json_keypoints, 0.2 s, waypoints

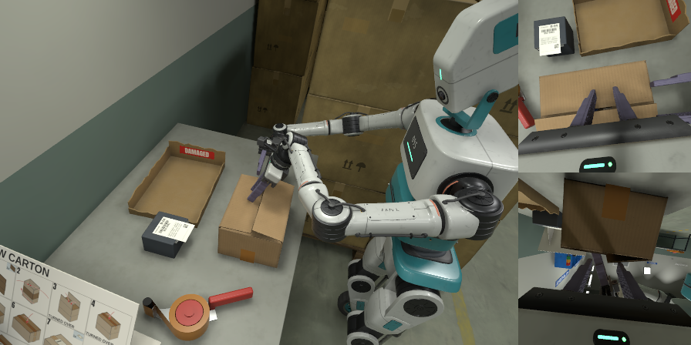R 551 -91 163, -1 99 -11, -100 -1 0, 60. L 578 23 151, 41 0 -91, 1 -100 0, 40. Base. Camera 449 847 911, 11 -77 -62, -97 -22 10
{"right": {"points": [552.6, -210.7, 176.3, 590.8, -90.9, 163.0, 511.2, -92.0, 163.0]}, "left": {"points": [529.2, 22.7, 260.9, 578.5, -7.2, 151.4, 578.1, 53.1, 151.3]}, "base": [0.0, 0.0, 0.000]}

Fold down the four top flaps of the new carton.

{"right": {"points": [550.9, -210.0, 144.2, 604.1, -89.3, 146.3, 494.6, -90.8, 146.6]}, "left": {"points": [531.2, 23.2, 258.3, 580.4, -6.6, 148.7, 579.9, 53.7, 148.7]}, "base": [-0.1, 0.0, 0.000]}
